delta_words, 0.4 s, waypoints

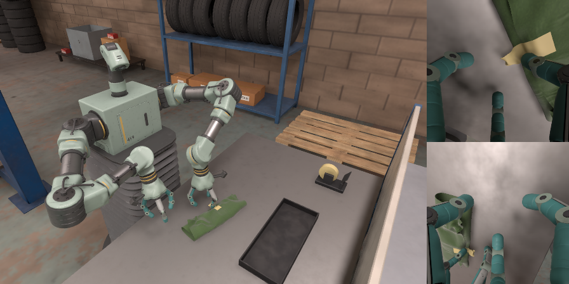R -205 786 731, 22 96 -16, -39 24 89, 70, tips 0 -43 147, 38 22 147, -37 21 147. L -45 830 835, 8 100 -4, 70 -9 -71, 68, tips 0 41 146, 37 -21 146, -37 -21 146. Base. Camera 854, -1 54 84, 100 1 0

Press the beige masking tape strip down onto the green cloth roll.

R right 0 open 1t500500500i500500500m500500500 L right 13 down 4 near 9 open 2t500503501i501499500m500500500 B500500500
